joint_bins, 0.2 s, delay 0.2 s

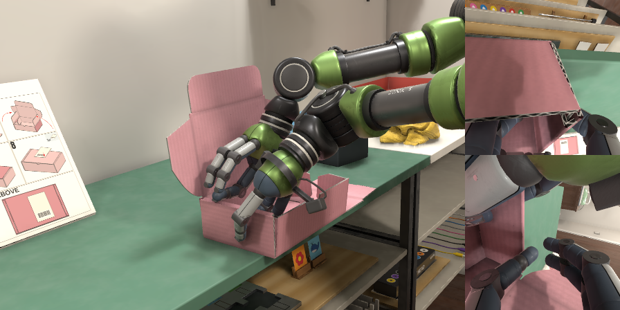R joints -28 14 67 15 -56 -58, 550 158 918, 27 87 -40, -10 44 89, 7, tips 0 -14 147, 12 10 147, -12 10 147. L joints -26 -5 82 -59 -76 -47, 499 166 850, 51 9 -85, 13 98 18, 6, tips 0 11 143, 12 -12 145, -12 -11 145. Torso joints 778. Base. Camera 112 851 1189, 49 -83 -26, -87 -49 -6

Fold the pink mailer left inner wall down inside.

128 128 130 128 127 128 62 128 132 128 128 128 128 128 128 128 128 128 128 128 128 128 0 128 128 128 128 127 129 128 128 128 128 128 128 128
